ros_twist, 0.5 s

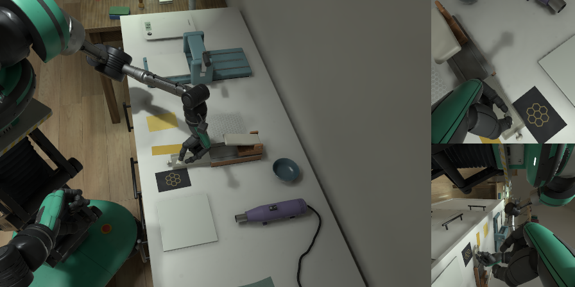R 383 -41 1079, 30 71 -64, -88 46 10, 14, tips 15 26 125, 15 67 125, 6 43 74, -10 40 66, -21 39 60. L 404 299 887, -34 -55 -76, -64 -46 61, 0, tips 15 -35 124, 16 -58 125, 5 -40 64, -10 -38 59, -21 -38 54. Camera 776 -222 1815, -28 54 -80, 85 53 6

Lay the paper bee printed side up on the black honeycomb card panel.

right_twist: {linear: {x: 0.000, y: 0.000, z: 0.000}, angular: {x: 0.00, y: 0.00, z: 0.00}}
right_gripper: {position: 0.014}
right_thumb: {thumb_x: 0.000, thumb_y: 0.000, thumb_z: 0.000}
right_index: {index_x: 0.000, index_y: 0.000, index_z: 0.000}
right_middle: {middle_x: 0.000, middle_y: 0.000, middle_z: 0.000}
right_ring: {ring_x: 0.000, ring_y: 0.000, ring_z: 0.000}
right_little: {little_x: 0.000, little_y: 0.000, little_z: 0.000}
left_twist: {linear: {x: -0.023, y: -0.006, z: 0.000}, angular: {x: 0.00, y: 0.00, z: 0.00}}
left_gripper: {position: 0.000}
left_thumb: {thumb_x: 0.000, thumb_y: 0.000, thumb_z: 0.000}
left_index: {index_x: 0.000, index_y: 0.000, index_z: 0.000}
left_middle: {middle_x: 0.000, middle_y: 0.000, middle_z: 0.000}
left_ring: {ring_x: 0.000, ring_y: 0.000, ring_z: 0.000}
left_little: {little_x: 0.000, little_y: 0.000, little_z: 0.000}
